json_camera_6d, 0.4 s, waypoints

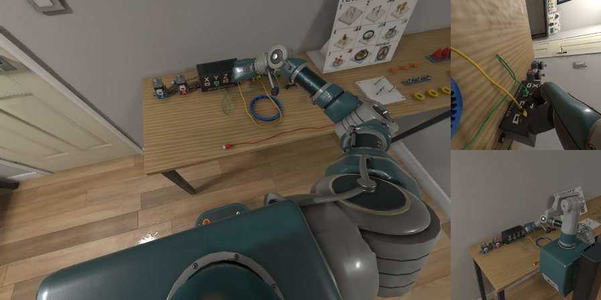R 56 -319 678, -16 -26 95, -97 22 -10, 4, tips 15 34 124, 16 61 125, 6 45 63, -10 43 56, -22 42 51. Base. Camera 563, 0 -42 -91
{"arm": {"position": [0.056, -0.319, 0.678], "rotation": [0.187, 0.940, 0.284, -0.969, 0.224, -0.104], "gripper": 0.004, "thumb": [0.015, 0.034, 0.124], "index": [0.016, 0.061, 0.125], "middle": [0.006, 0.045, 0.063], "ring": [-0.010, 0.043, 0.056], "little": [-0.022, 0.042, 0.051]}, "base": [0.000, 0.000, 0.000]}

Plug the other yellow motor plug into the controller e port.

{"arm": {"position": [0.053, -0.316, 0.710], "rotation": [0.163, 0.948, 0.273, -0.967, 0.208, -0.144], "gripper": 0.000, "thumb": [0.016, 0.040, 0.122], "index": [0.017, 0.053, 0.123], "middle": [0.007, 0.045, 0.063], "ring": [-0.010, 0.042, 0.057], "little": [-0.022, 0.042, 0.052]}, "base": [0.000, 0.000, 0.000]}
